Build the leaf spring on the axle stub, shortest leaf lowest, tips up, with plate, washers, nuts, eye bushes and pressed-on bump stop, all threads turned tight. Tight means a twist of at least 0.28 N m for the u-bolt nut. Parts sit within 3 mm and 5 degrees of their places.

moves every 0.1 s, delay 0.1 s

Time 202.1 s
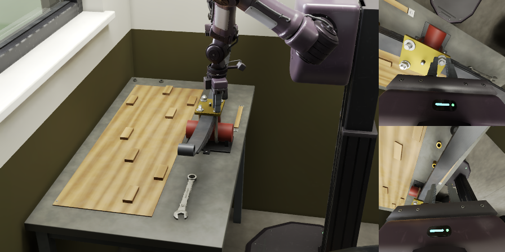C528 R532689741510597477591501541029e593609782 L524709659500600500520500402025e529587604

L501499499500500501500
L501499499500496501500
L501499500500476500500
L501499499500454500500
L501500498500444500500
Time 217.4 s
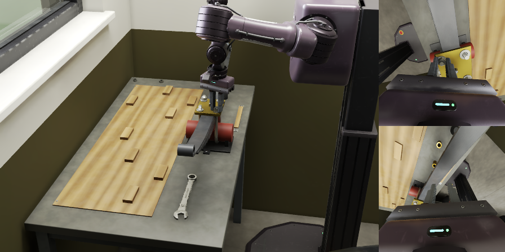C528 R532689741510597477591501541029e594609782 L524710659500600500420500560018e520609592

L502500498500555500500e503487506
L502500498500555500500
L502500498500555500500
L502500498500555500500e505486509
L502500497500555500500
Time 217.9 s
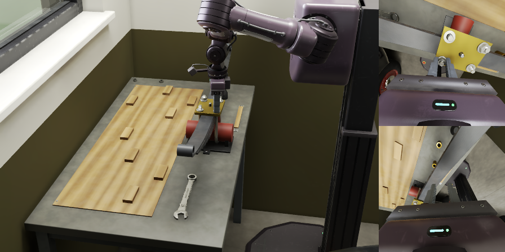C528 R532689741510597477591500541029e593609782 L524710659500600500508500600018e521602595

L502500497500555501500
L502500497500556501500
L502500497499556500500e506486512
L502500497499556500500
L502500497499556500500
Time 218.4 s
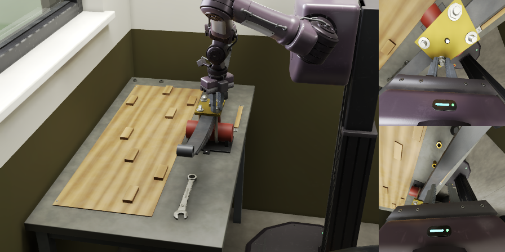C528 R532689741510597477591501541029e593609782 L524710659500600500588500547018e524595598

L501500497499556500500
L501500497499555500500e503494507
L501500497500546500500
L501500498500535500500
L502500499500530500500e501499504
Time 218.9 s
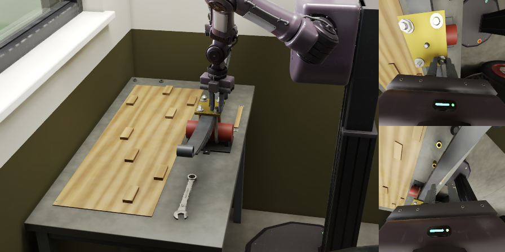C528 R532689740510597477591500541029e593609782 L524710658500600500590500457021e527590602

L502500499500527500500e497505499
L502500499500517500500
L502500498
hold
hold
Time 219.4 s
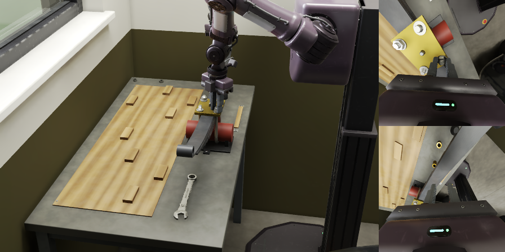C528 R532689741510597477591500541029e593609782 L524710659500600500568500427020e527590602

hold
L502500498500500500510
L502500498500500500509
hold
hold
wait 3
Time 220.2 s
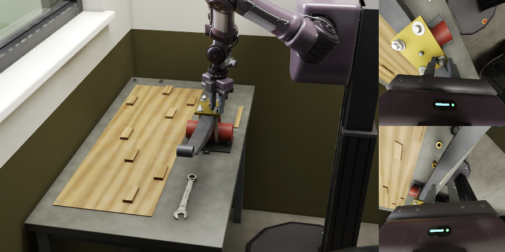C528 R532689741510597477591501541029e593609782 L524710658500600500568500427029e527590602

hold
hold
hold
L501499500
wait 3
R492500504499508500500 L500491499
R482502509497517500500 L501483498
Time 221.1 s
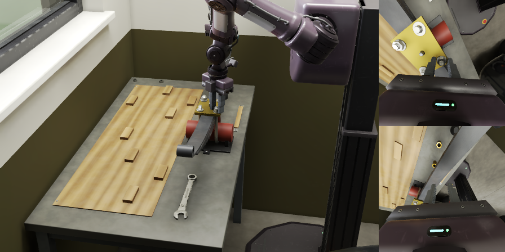C528 R532689741510597477591500541029e593609782 L524710659500600500568500427029e527590602

R475503514496524500500 L501481499
R470504517495529500500 L501485499
R466505519495532501500 L501491499
R466505521495532501503
R467506523495532502500
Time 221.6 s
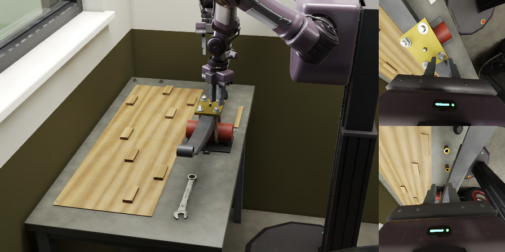C528 R517691749497595468600502496029e592612782 L524702659500600500568500427029e529586599

R467507524495532502500
R468508526496532503500
R469509527496532504500
R471511529496532504500
R473512531497532504500e497507500
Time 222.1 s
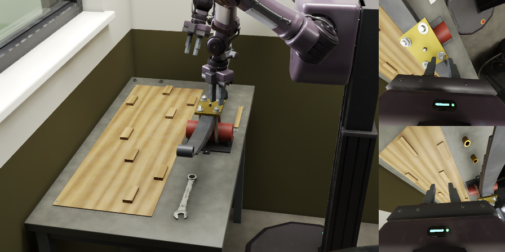C528 R498696763474591468579501439032e591618783 L524702659500600500568500427029e529586599

R476512531498532505500
R480512530499532506500
R486513529499532506500
R490512527500532506500
R493512526501532506500
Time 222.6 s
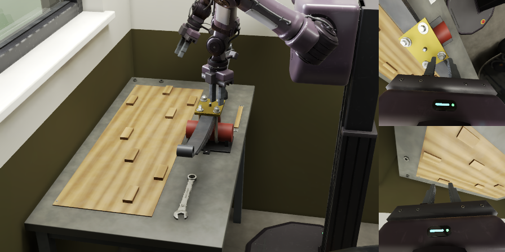C528 R485704780452587487530502405032e592623783 L524702659500600500568500427029e529586599

R496511525501532506500
R499511524501532506500e495506498
R501511523501532506500e491504498
R503511522502531506500e488505497
R505511523502531505500
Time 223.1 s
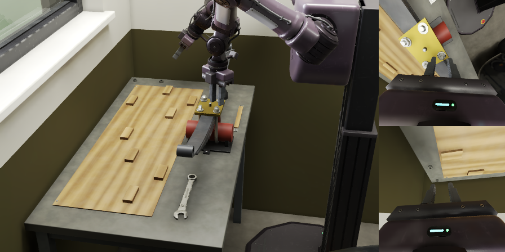C528 R482711794445581520469503405032e592627783 L524702659500600500568500427029e529586599

R507511521502531505500
R508510519502529505500
R506507515502523504500
R505504510501517503500
R504502504501509502500
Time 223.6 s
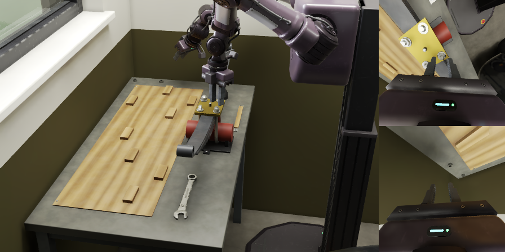C528 R485717806457575550425501434032e584631780 L524702659500600500568500427029e529586599

hold
hold
R501498499
hold
hold
hold
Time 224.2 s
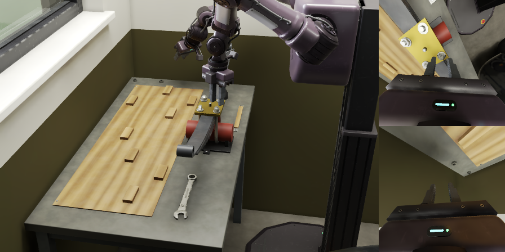C528 R486718807460574554420500440032e582632780 L524702659500600500568500427029e529586599

R500498499
hold
hold
hold
B503500500
B512501501
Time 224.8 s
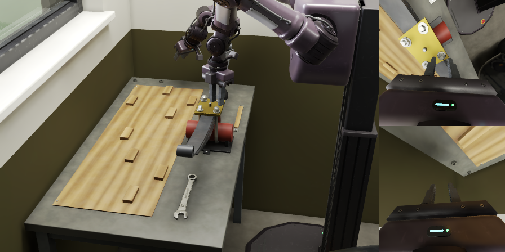C528 R485718807460574554420500440032e582632780 L524702659500600500568500427029e529586599

B523501502
R497501499500501499500 B531502502
B533502502
R500500499500500500500 B528502502
B518501502
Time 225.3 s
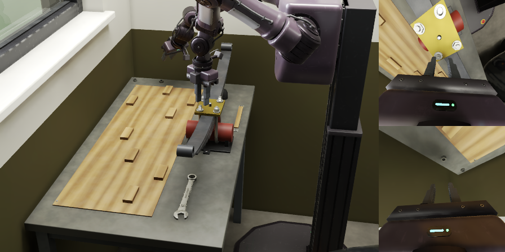C528 R469719808461575554420501440032e568633780 L509703660500600500569500428029e517586600

R507494499
hold
hold
L499500499
hold
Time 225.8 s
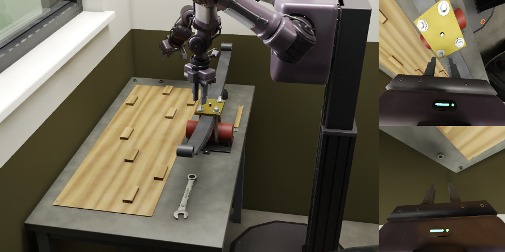C528 R469717808459574554420500440032e565632782 L509702660499600500569501428029e513585600

hold
hold
hold
hold
hold
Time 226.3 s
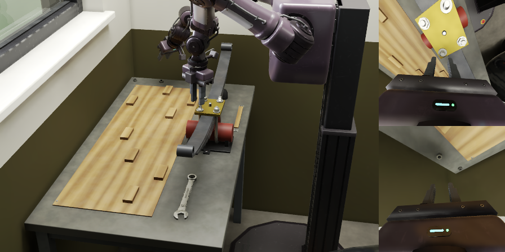C528 R467718808460574554420500440032e564632781 L507702660500600500569500428029e513586600

R501512499 L496500495499492500500
R500527499 L491501490499482500500
R501538500 L487501487498475500500
R502542500 L485501485498470501500
R503536499e486516490 L485501483497468501500
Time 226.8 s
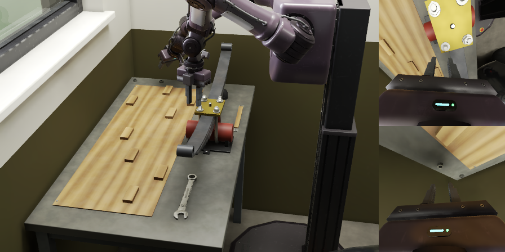C528 R467731808460574554420500440032e561637779 L503703656500600497587499451029e512587598

R503526499 L485501483497467500500
R501512499 L485501483498467500500
L485501483498468500500
L485501483497468500500
L484501483497467500500e493517489
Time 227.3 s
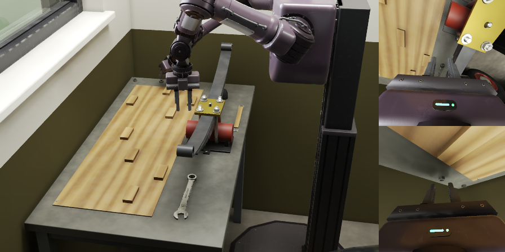C528 R468741808460574554420500440032e558642776 L494704647503600493599498511029e510592591

L484501483497467500500
L484501482498467500500
L484501482498468499500
L484501483498468499500
L484501483498467498500
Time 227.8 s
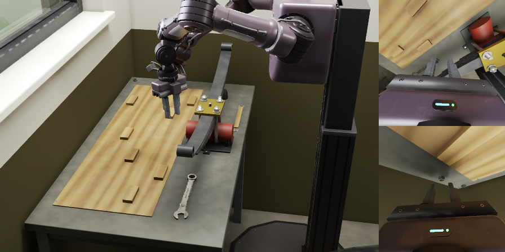C528 R468741808460574554420500440032e558642776 L485704637510599492574498567029e509599584

L483501483498467498500
L483502482498468498500
L484502483499468498500
L484501483500467498500
L483501484500467498500e500509493
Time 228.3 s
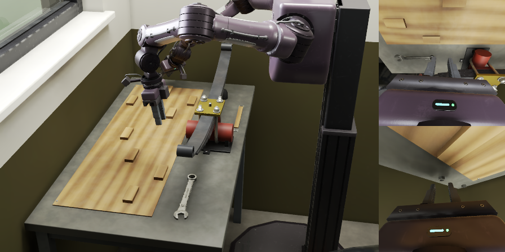C528 R468741808460574554420500440032e558642776 L476706628517598498520499598029e508605578

L483501484500468498500
L484501485501468498500
L484501485501467498500
L484501485501467497500
L483501486502468498500
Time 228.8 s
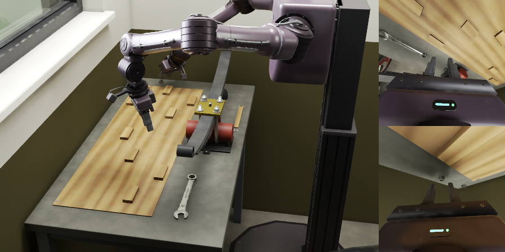C528 R468740808460574554420500440032e558642776 L466706620519598511458498591029e510611571

L483501486502468498500
L483501486502467498500
L484501486501467498500
L484501486501469498500e503508492
L484500487502471498500e503506493
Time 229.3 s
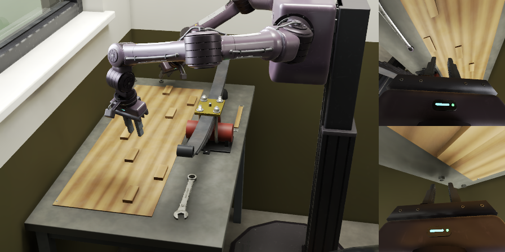C528 R468740808460574554420500440032e558642776 L457707612512596524413499549029e512617563

L488500490502476499500
L492500492501482499500
L497500496500491500500
hold
L501499500500500500500
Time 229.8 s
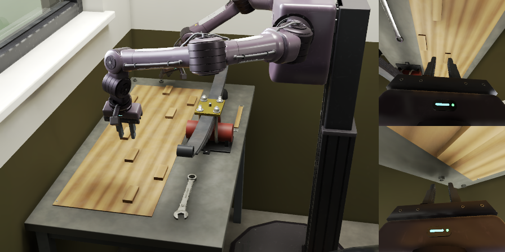C528 R468740808460574554420500440032e558642776 L451708608505596529402500518029e515620559

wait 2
L502500499
hold
R499503502500501500500
R496509508500504500500
R493513511500504500500
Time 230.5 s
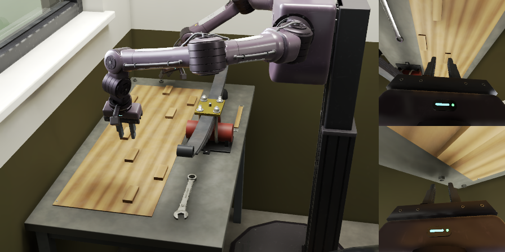C528 R467741809460574554420500441032e557643776 L451708608505596529402500518029e515620559

R493514511500502500500
R495512509
R497508507
R498504504
hold
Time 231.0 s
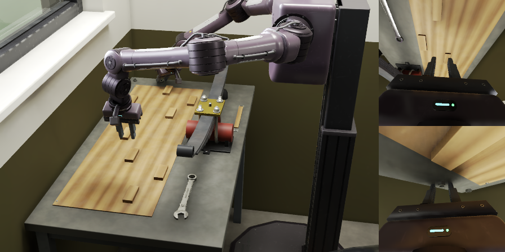C528 R464748814462574555417500444032e551649769 L451708608505596529402500518029e515620559

hold
R501499500500500500468
hold
hold
hold
hold
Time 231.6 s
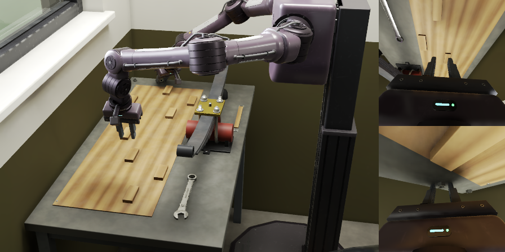C528 R463749815462574555417500444032e550650769 L451708608505596529402500518029e515620559

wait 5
R502500500
hold
hold
R504494498
R505488495
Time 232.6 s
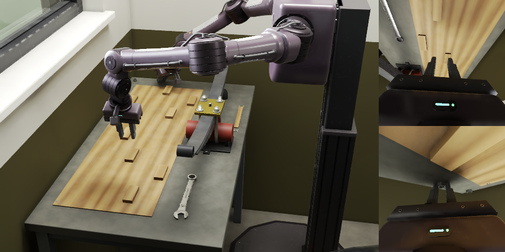C528 R463749815462574555417500444018e550650769 L451708608505596529402500518029e515620559

R506483492
R508482489
R508484489e506488507
R507488491
R504493495
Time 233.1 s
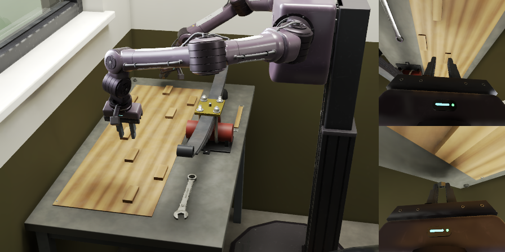C528 R467741810462574555417500444018e555644774 L451708608505596529402500518029e515620559

hold
hold
R501499499
B499500500
B490500499
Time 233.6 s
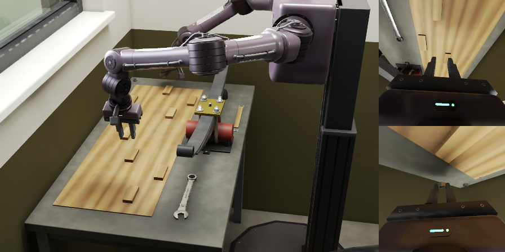C528 R467740809462575555417500444018e556643775 L451708608505596529402500518029e515620559

B476499498
B464499497
B462499497
B470500497
hold
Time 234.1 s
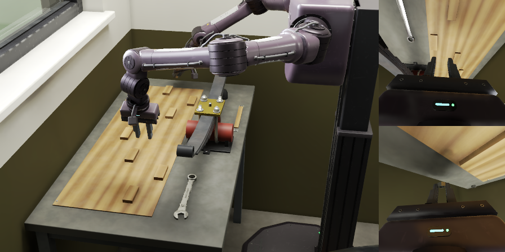C528 R485739808462574556417500444018e571642774 L467707607505596529402499519029e528620557

hold
hold
hold
hold
hold
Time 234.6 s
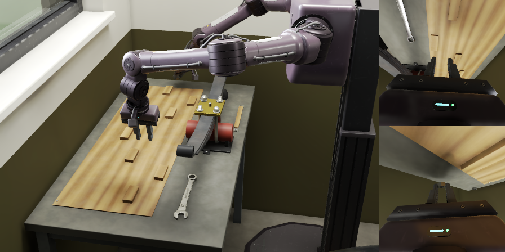C528 R483741808464575556417501445018e573643773 L465709608506596529402501519029e529620558

hold
hold
hold
hold
R504489495 L513494497500505500500
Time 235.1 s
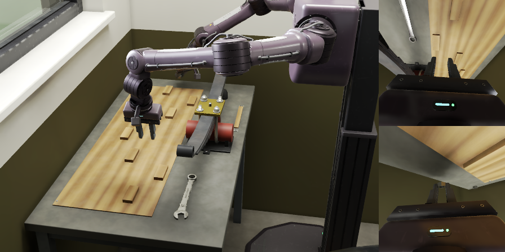C528 R485740808463575556417500445018e574643773 L467708607506596529402500519029e530620558

R508479490 L527487494499511501500
R509473483500497500500 L538481492499515501500
R505473476500493500500 L544479491499518500500
R494472468500484500500 L545478491499519500500e517489483
R483472461500476500500 L545479491498519501500e519484484
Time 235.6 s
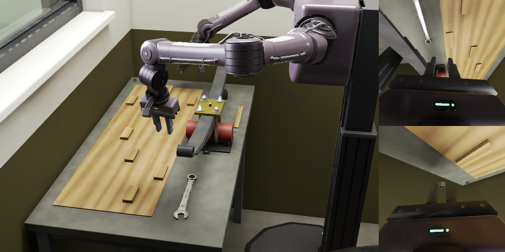C528 R487729800459574552422500438018e580637778 L484700604511596525409500542029e537617549

R479472456500471500500 L544479491498518501500e519486485
R480472453500469500500 L542480491499518500500e518488487
R486473450500468500500 L534484492499515500500e513490492
R493476448500467500500 L525489495499511500500e508493496
R501481447500466500500 L513494498e502496500
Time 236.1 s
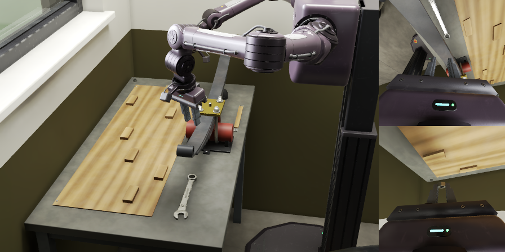C528 R478714774437575522467500405018e587630781 L505690601516597518427499568029e549610540

R508485447500466500500 L505498499e498500502
R516488446499466500500
R522491446499466500500
R525492446500466500500
R526493446500466500500e501495501
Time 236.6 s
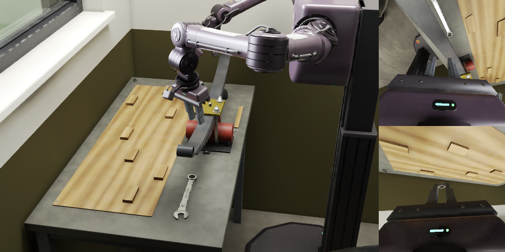C528 R486707745436574479531500405018e596628784 L507689600517597518429500570029e550610540

R526493446500467500500e495493499
R526493446500467500500
R528493447500466499500
R529493449500466499500
R531494449500467500500
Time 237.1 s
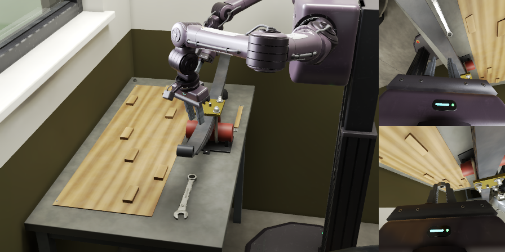C528 R501703716461575446582500442018e594625783 L507689600517597518429500570029e550610540

R532494450499467500500e472492490
R533495452500466500500
R534496454500467500500
R534497455500468499500
R532498459500470499500
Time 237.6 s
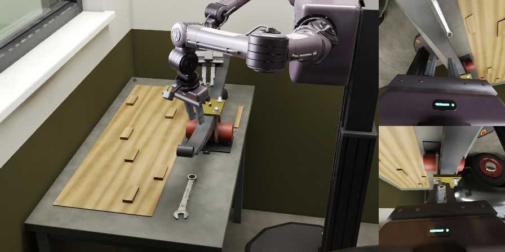C528 R519701690501574433600500502018e579621778 L507689600517597518429500570029e550610540

R525502470500477500500e469493480
R516505482500486500500
R508504492500494500500
hold
hold
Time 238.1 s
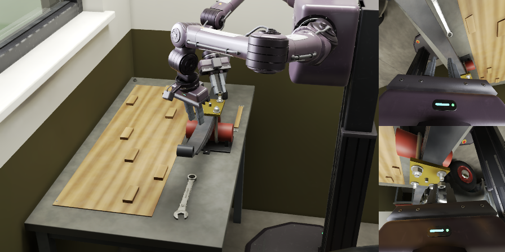C528 R528702678522575437595499532018e566619770 L507689600517597518429500570029e550610540

hold
hold
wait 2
L502499501
hold
hold
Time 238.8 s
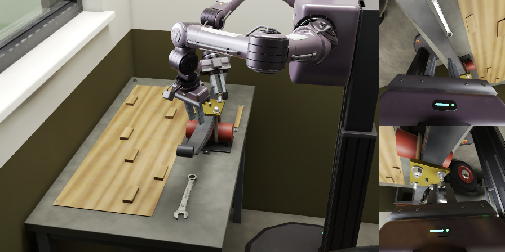C528 R528702678521574437595500532018e566619770 L507689600517597518429500570029e550610540

hold
R501501501
R502503501
R502504501
R502505501
R501505501
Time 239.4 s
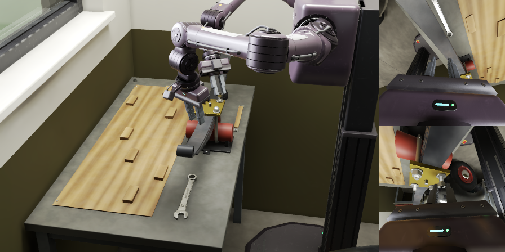C528 R528704678521575437595500532018e566619770 L507689600517597518429500570029e550610540

R501505501
R502505500
R502504500
R501502501
hold
